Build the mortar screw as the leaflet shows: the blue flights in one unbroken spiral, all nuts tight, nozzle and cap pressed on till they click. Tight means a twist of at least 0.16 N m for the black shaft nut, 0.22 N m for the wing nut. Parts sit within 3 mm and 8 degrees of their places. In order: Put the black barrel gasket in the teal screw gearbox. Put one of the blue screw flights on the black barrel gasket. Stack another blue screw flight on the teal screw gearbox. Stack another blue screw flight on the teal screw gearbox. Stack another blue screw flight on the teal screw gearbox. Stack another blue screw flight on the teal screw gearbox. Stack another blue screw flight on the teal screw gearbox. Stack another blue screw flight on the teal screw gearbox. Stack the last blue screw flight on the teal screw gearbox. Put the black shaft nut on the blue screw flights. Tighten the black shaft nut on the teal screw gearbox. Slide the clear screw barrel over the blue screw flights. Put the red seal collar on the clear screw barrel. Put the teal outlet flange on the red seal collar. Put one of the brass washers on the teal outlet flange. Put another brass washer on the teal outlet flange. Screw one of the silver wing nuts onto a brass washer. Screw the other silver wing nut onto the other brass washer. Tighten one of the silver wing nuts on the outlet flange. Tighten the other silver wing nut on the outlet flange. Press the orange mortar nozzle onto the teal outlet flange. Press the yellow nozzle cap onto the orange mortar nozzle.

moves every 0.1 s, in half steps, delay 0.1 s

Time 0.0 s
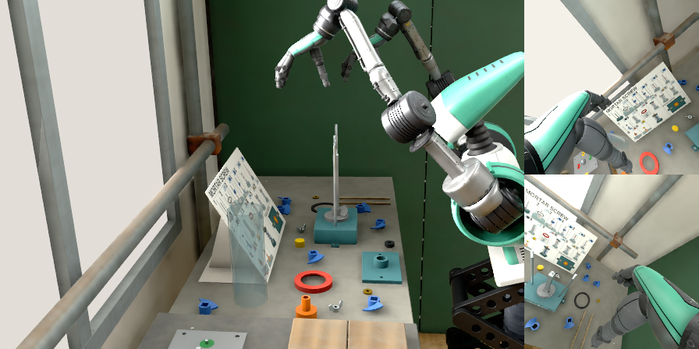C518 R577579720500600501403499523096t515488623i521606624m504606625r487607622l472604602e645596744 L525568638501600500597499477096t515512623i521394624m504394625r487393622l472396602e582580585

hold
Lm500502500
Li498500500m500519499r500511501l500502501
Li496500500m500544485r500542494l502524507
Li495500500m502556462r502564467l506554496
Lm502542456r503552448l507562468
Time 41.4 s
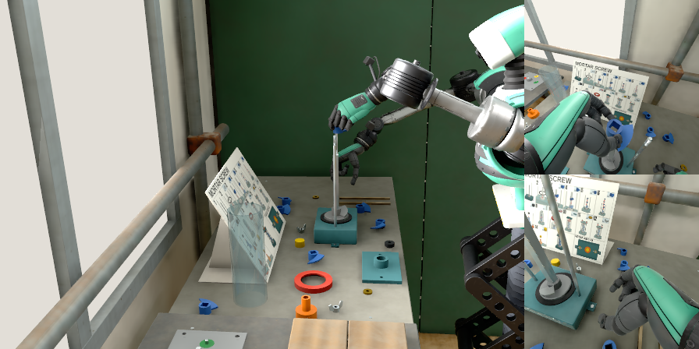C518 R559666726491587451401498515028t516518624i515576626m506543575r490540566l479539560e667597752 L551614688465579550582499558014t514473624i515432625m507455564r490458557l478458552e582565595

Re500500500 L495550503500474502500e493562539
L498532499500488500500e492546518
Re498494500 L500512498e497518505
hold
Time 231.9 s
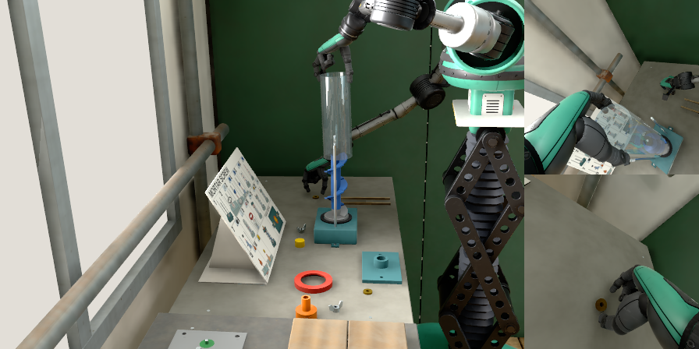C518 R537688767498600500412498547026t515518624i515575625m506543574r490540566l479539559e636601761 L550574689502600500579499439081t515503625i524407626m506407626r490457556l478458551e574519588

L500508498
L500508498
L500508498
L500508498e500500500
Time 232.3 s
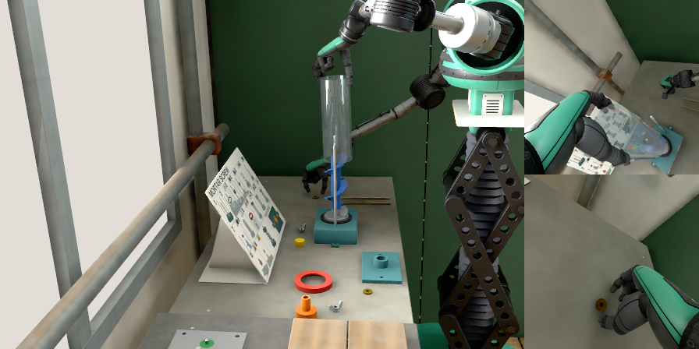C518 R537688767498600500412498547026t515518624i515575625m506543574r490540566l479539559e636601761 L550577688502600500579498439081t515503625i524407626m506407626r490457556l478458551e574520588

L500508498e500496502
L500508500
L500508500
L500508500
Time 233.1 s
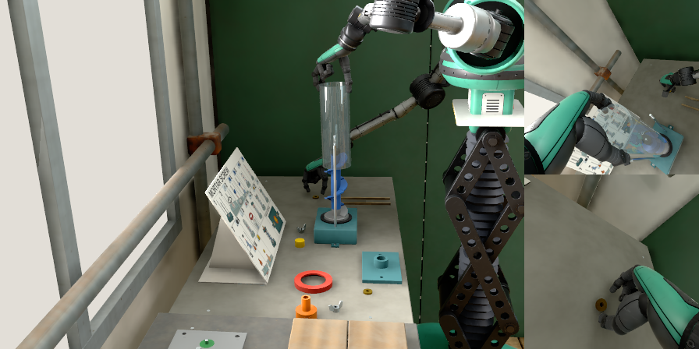C518 R537688767498600500412498547026t515518624i515575625m506543574r490540566l479539559e636601761 L549581688502600500579498439081t515503625i524407626m506407626r490457556l478458551e574521588

L500508502
L500508502
L500508502
L500508500
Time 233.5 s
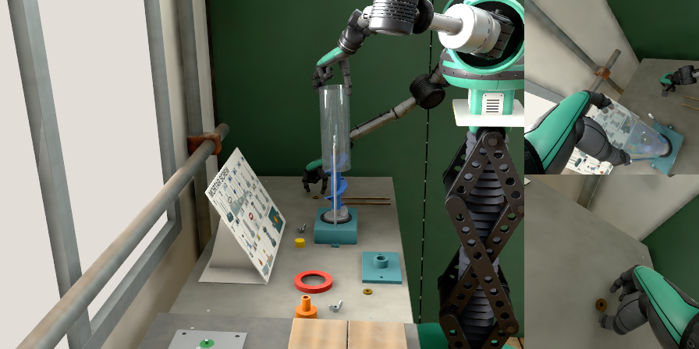C518 R537688767498600500412498547026t515518624i515575625m506543574r490540566l479539559e636601761 L549584688502600500579499439081t515503625i524407626m506407626r490457556l478458551e573522589

L500508500
L502508500
L502506501
L502502501
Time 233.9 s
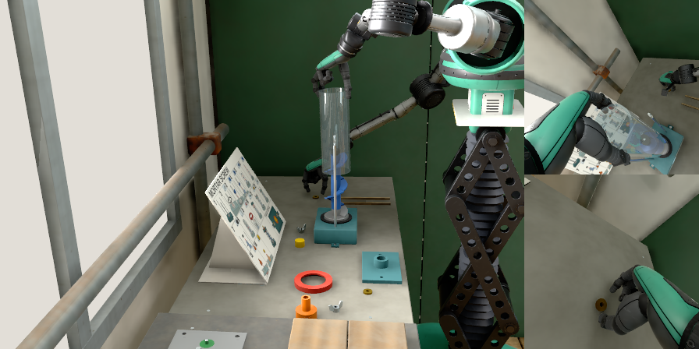C518 R537688767498600500412498547026t515518624i515575625m506543574r490540566l479539559e636601761 L549586688502600500579499439081t515503625i524407626m506407626r490457556l478458551e573523589

hold
hold
L502504500
L502512500
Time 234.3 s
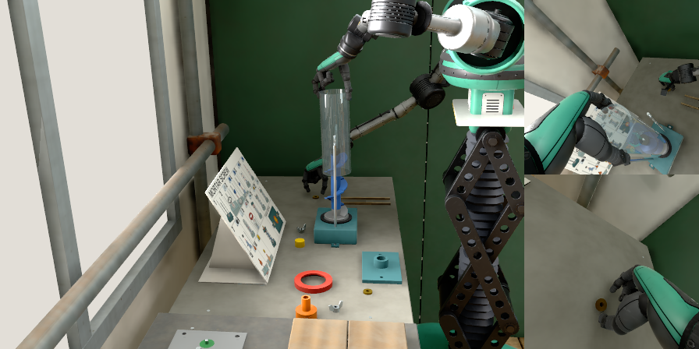C518 R537688767498600500412498547026t515518624i515575625m506543574r490540566l479539559e636601761 L550587689502600500579498439081t515503625i524407626m506407626r490457556l478458551e572523589

L502524500
L502530500
L502542500e495514503
L502548500e494516508
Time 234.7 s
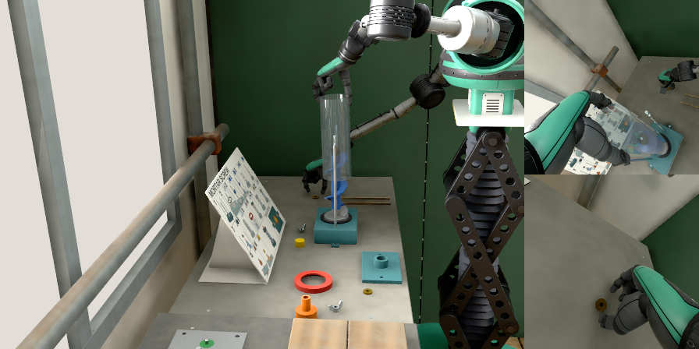C518 R537688767498600500412498547026t515518624i515575625m506543574r490540566l479539559e636601761 L550592688502600500579498439081t515503625i524407626m506407626r490457556l478458551e572526589

L502558500e492522508
L502562500
L500564498
L500560498
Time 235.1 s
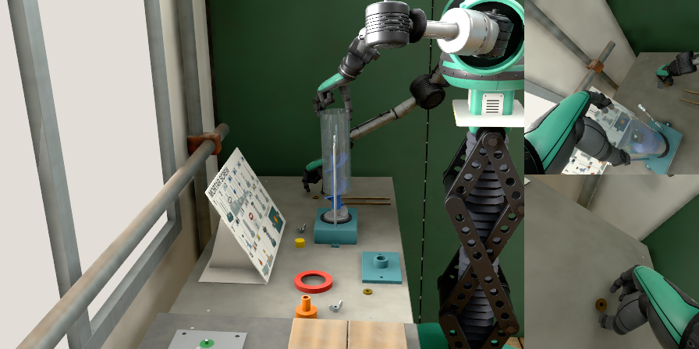C518 R537688767498600500412498547026t515518624i515575625m506543574r490540566l479539559e636601761 L550604688502600499579498439081t515503625i524407626m506407626r490457556l478458551e570530591

L501556498
L501548498
L502538500e496516507
L502528500e494510510
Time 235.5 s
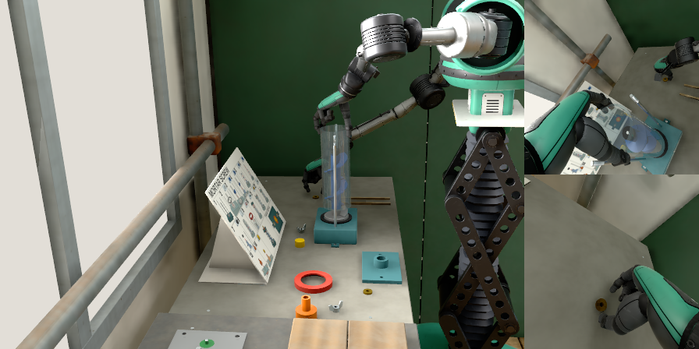C518 R537688767498600500412498547026t515518624i515575625m506543574r490540566l479539559e636601761 L550617688501600499579499439081t515503625i524407626m506407626r490457556l478458551e568538593

L502518500
L500510500
L500504500
hold
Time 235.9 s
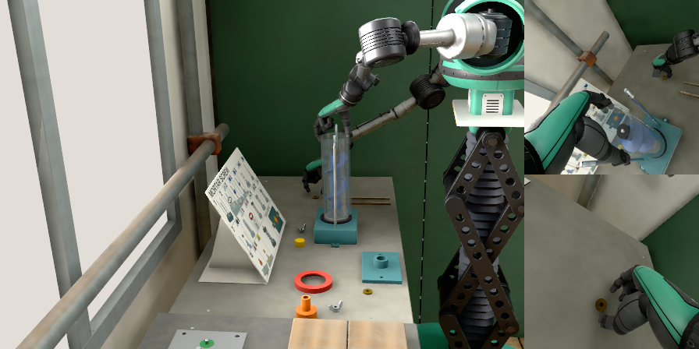C518 R537688767498600500412498547026t515518624i515575625m506543574r490540566l479539559e636601761 L550621688501600500579499439081t515503625i524407626m506407626r490457556l478458551e568539594

hold
hold
L502500500
L502504500
L502506500
